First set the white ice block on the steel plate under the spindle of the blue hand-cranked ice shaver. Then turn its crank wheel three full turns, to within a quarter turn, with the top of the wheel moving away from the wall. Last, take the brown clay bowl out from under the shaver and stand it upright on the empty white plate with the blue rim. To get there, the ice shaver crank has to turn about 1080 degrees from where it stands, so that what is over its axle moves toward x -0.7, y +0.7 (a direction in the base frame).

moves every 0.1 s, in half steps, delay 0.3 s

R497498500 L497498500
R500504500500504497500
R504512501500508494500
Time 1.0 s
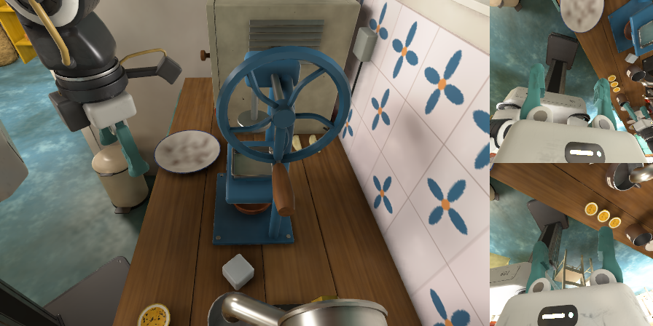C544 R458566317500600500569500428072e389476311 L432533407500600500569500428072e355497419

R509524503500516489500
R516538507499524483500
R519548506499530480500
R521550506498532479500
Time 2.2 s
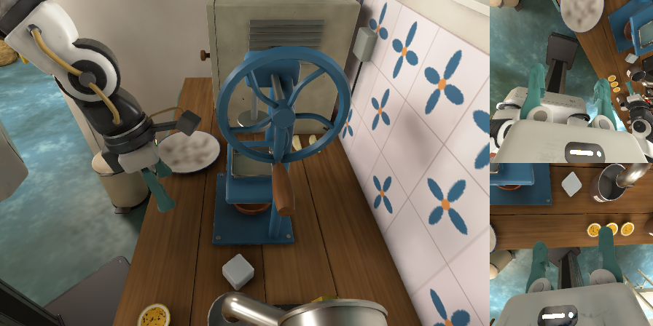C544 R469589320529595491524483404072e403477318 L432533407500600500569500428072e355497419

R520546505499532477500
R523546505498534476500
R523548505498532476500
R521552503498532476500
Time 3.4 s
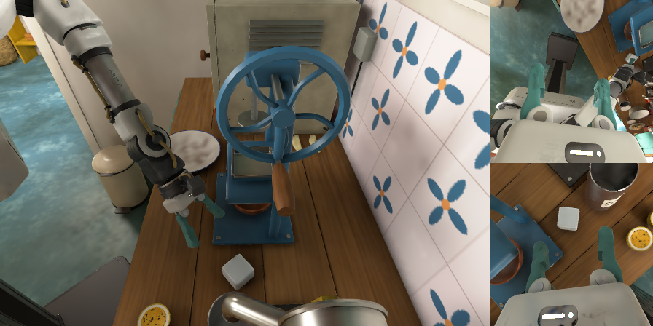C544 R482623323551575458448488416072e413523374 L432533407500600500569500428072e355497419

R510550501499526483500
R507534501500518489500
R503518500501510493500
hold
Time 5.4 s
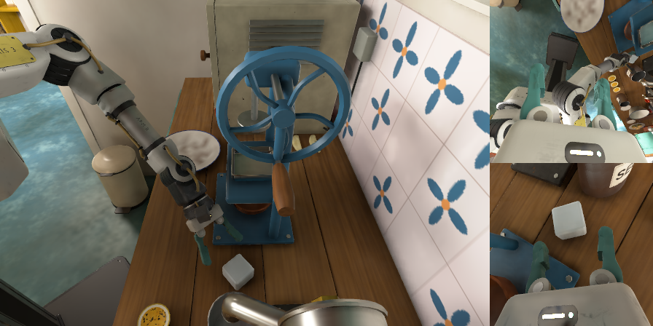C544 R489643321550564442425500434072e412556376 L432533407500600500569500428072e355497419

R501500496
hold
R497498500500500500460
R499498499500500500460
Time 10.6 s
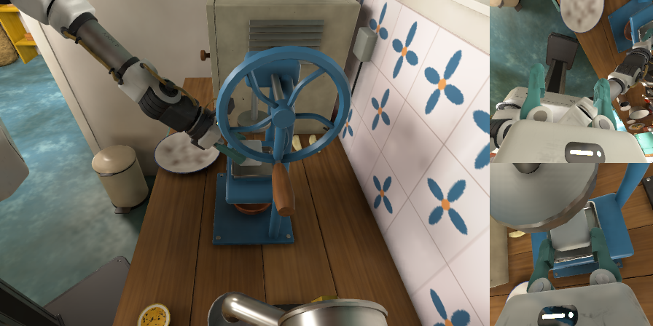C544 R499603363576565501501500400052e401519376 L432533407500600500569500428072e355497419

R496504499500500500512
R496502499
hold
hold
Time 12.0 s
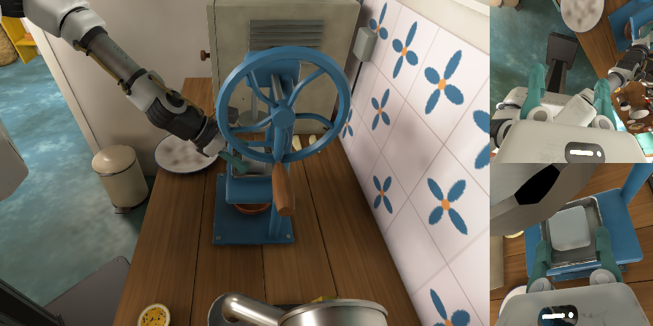C544 R500608363577564501501499400064e402524378 L432533407500600500569500428072e355497419

R466468460473484491500
R488474451469482490500
R502480445467480488500
R508482442467480488500
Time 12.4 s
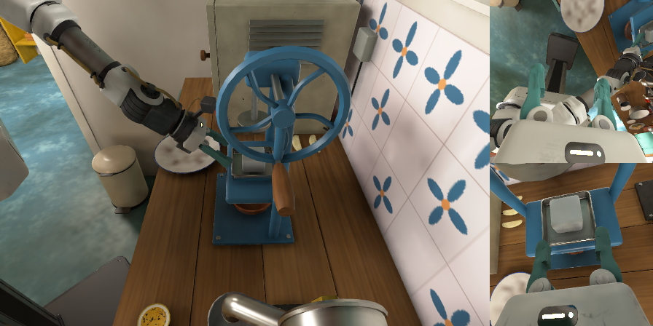C544 R490602360579562500508490401064e389523379 L432533407500600500569500428072e355497419

R506482443467480488500
R506482443469482490500
R506480443470482488500
R508482445467480488500e503582500
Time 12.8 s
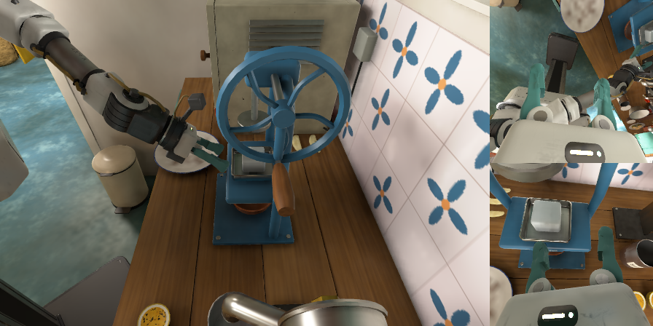C544 R489598350583555498520466408072e384532381 L432533407500600500569500428072e355497419

R507482446467480488500e504584496
R506482443469480490500e511586491
R506482443470480488500e521580487
R507480446470480488500e523578481
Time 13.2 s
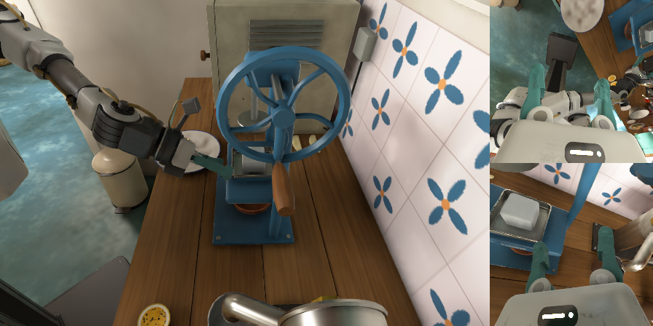C544 R491594338588548498529445422072e384546382 L432533407500600500569500428072e355497419

R508480447469482490500e532562480
R511476450469482490500e546536486
R514472453469480490500e559516489
R518468457467480488500e565504489
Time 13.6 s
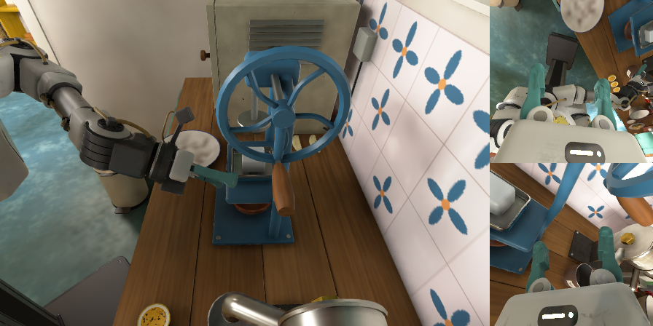C544 R493591327591541501534426441072e387563379 L432533407500600500569500428072e355497419

R523466461468480487500e563514482
R524462465470480488500e559522478
R527460468469482490500e560514477
R537462472471482490500e561512472
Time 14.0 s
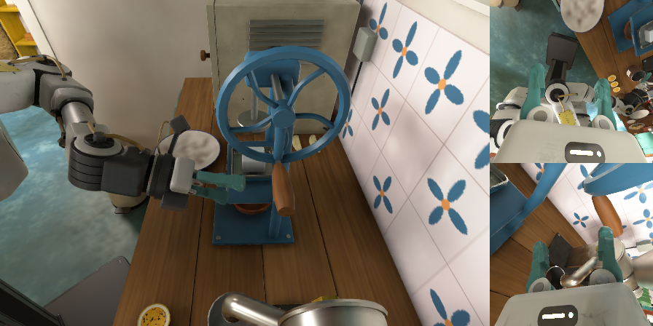C544 R496585317594535505534413465072e399568376 L432533407500600500569500428072e355497419

R550470478474484490500e563504471
R562488489481488494500e556490478
R569504502490494496500
R572514507
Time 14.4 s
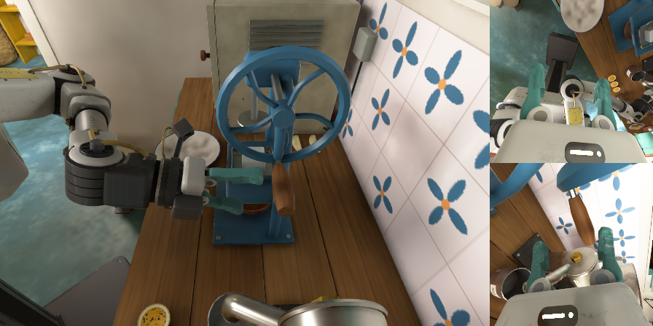C544 R503578311595530511531405490072e412572371 L432533407500600500569500428072e355497419

R567516510501500499460
R550512508501502499460
R533508506501502499460
R514504502
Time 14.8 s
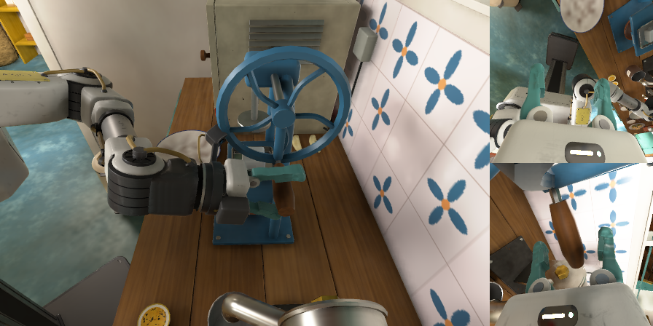C544 R518578310595528514528404501072e422570366 L432533407500600500569500428072e355497419

hold
R496498502500500500460
R496498502500500500471
hold
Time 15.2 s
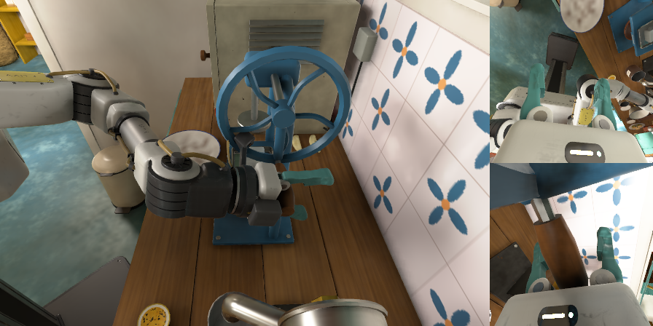C544 R526580311595527513527404501060e426570364 L432533407500600500569500428072e355497419

hold
hold
R507496501
R520496502
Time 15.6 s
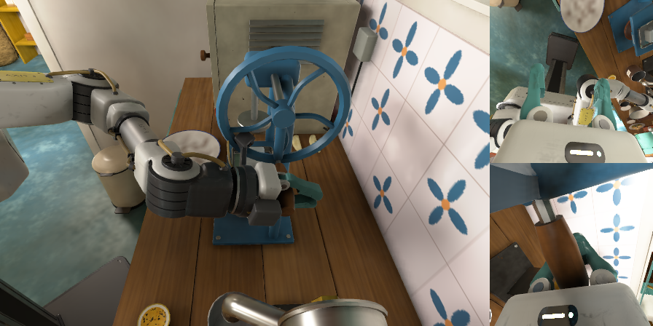C544 R526580311595527513527404501002e426570364 L432533407500600500569500428072e355497419

R540490501
R558480502
R574460503
R575438502e548460471
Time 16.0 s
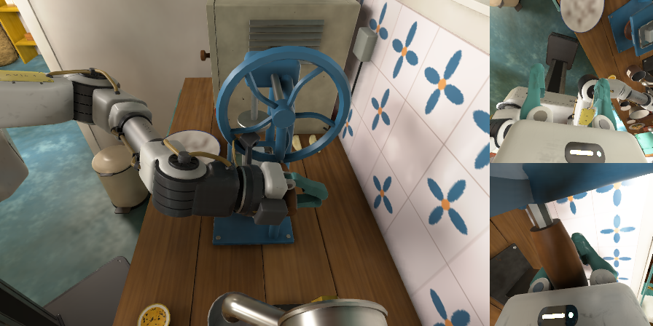C544 R529580311595527513527404500002e427569363 L432533407500600500569500428072e355497419

R559416501e542452476
R540400501e532448483
R511390500e522442494
R496498502
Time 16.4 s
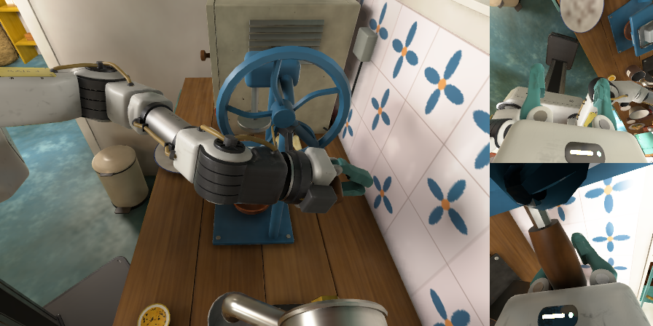C544 R544572312595527514527404500002e435564358 L432533407500600500569500428072e355497419

hold
hold
hold
hold
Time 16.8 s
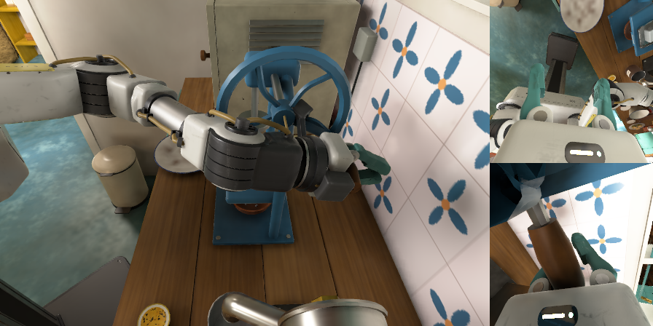C544 R546568312596526513526404500002e437561357 L432533407500600500569500428072e355497419

R498498490
R497500483
R497498486 L497498500
hold
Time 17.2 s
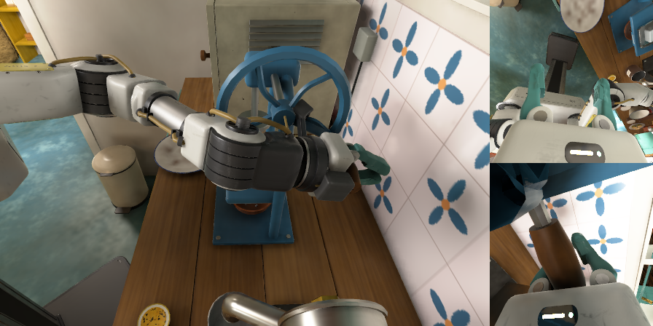C544 R546568312595527513527404500002e438561357 L432533407500600500569500428072e355497419

hold
hold
hold
hold
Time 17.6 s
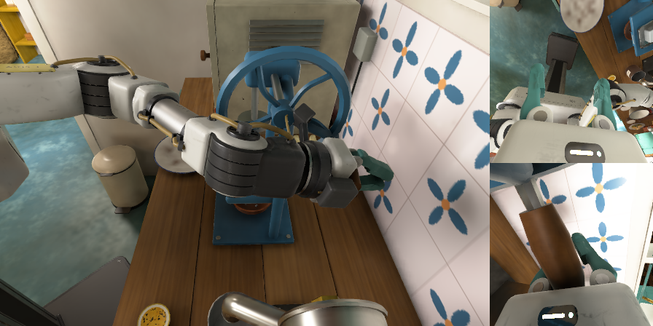C544 R546568309595527513527404500002e439561356 L432533407500600500569500428072e355497419

hold
R494498500
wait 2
R497496500
hold
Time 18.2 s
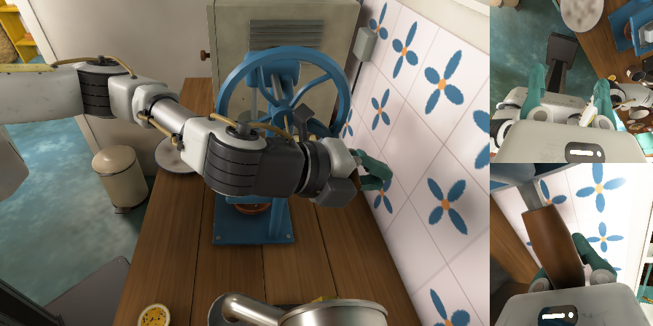C544 R545569310595527513527404500002e439561356 L432533407500600500569500428072e355497419

Re504476504
Re506442511
Re510406510
R496496499e511396500 Le503502500
Re509394487
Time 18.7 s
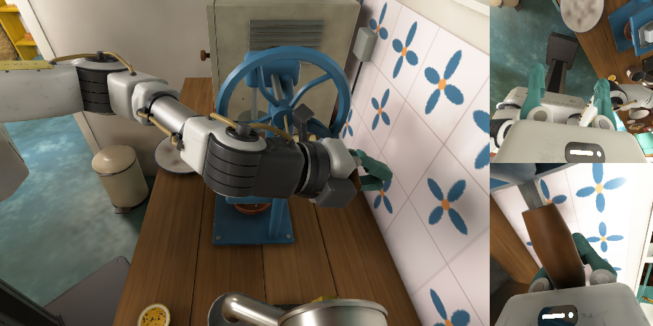C544 R546569309595527513527404500002e439559356 L432533407500600500569500428072e355497419

Re508398477
R497498500e506402467
Re504406457
Re504416449
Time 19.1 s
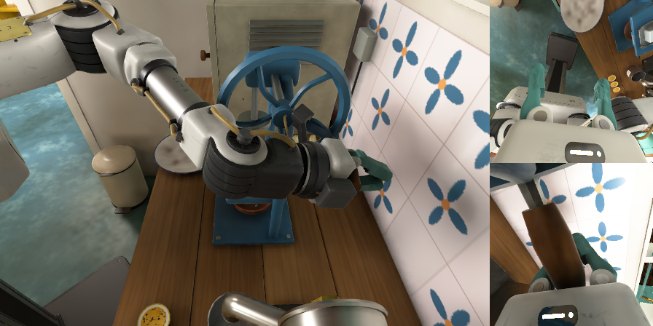C544 R545569309595527513527404500002e441539356 L432533407500600500569500428072e355497419

Re501424443
Re499430436
Re498440432
Re497448429
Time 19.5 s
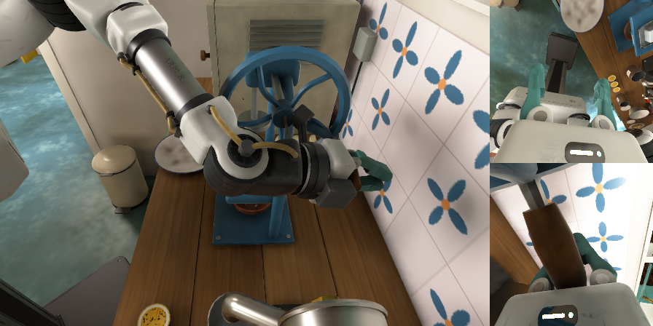C544 R546569309595527513527404500002e442520348 L432533407500600500569500428072e355497419

Re498462438
R496496502
hold
hold
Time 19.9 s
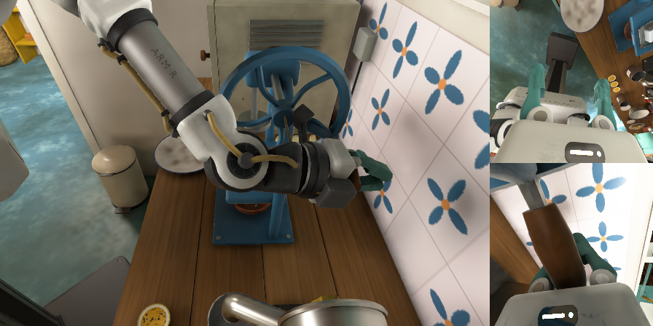C544 R546568309596527513527404500002e442507334 L432533407500600500569500428072e355497419

hold
R497496500
R499488507
R501476514501500501500
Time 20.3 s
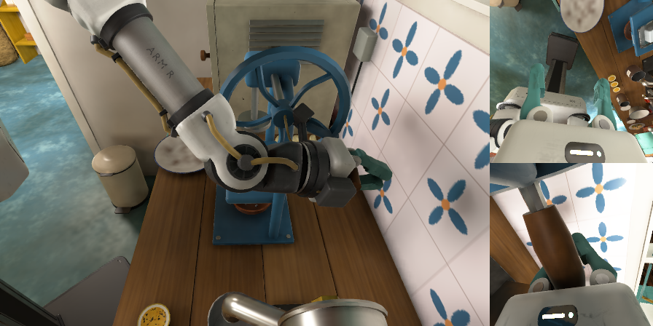C544 R546568310595527513527404500002e441505330 L432533407500600500569500428072e355497419

R506454514
R507430510
R495410506
R476398502
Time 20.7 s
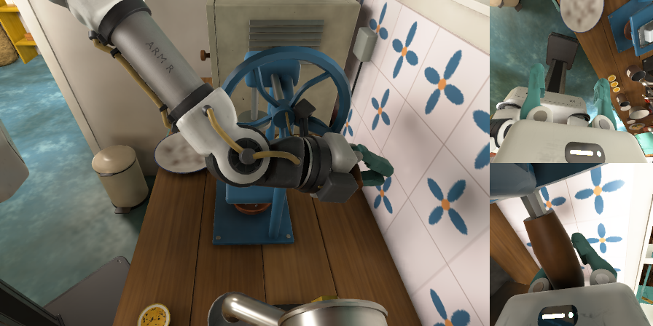C544 R546566311595528514528404500002e440504330 L432533406500600500569500428072e355497419

R450398500
R425408498
R404432498
R392454498
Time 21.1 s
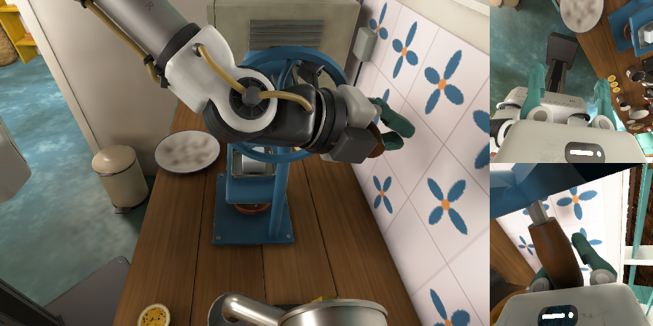C544 R546550312595527514527404500002e434495329 L433534407499600500569500428072e355497419

R392482498
R395510498
R401540498
R414562499
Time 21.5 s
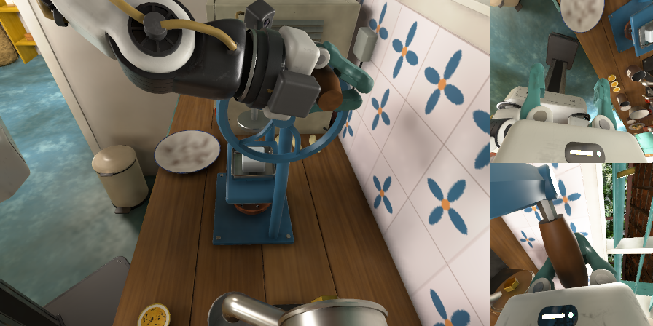C544 R527537311595527513527404500003e416482324 L432533407500600500569500428072e354497419

R435584500
R455594499
R479604499
R499604499
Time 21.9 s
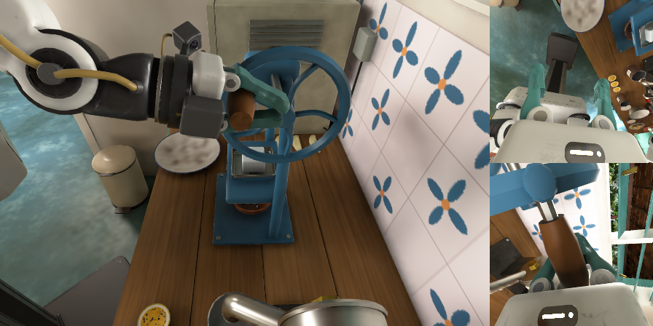C544 R508545311595527513528404500003e404477318 L431533407500600500569500428072e355497419

R527600500
R554594501
R575578502
R589560501
